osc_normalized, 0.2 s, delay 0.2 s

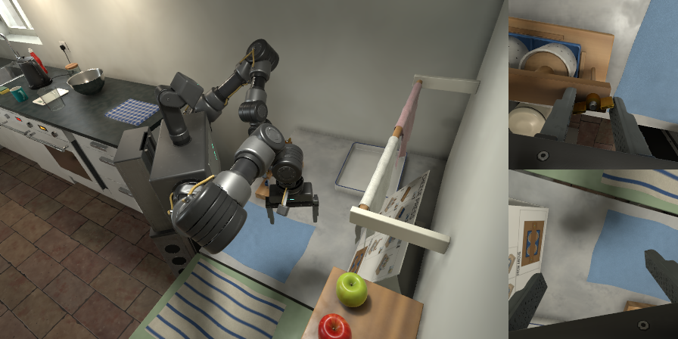R 360 -332 331, 0 0 -100, -98 18 0, 110. L 325 72 166, 0 0 -100, -63 -78 0, 39. Base. Camera 282 -887 1026, -1 75 -66, 98 -12 -14

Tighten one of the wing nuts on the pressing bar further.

[0.000, 0.000, 0.000, 0.000, 0.000, 0.000, -1.00, -0.003, 0.001, 0.001, 0.000, -0.001, -0.008, 0.43, 0.000, 0.000, 0.000]
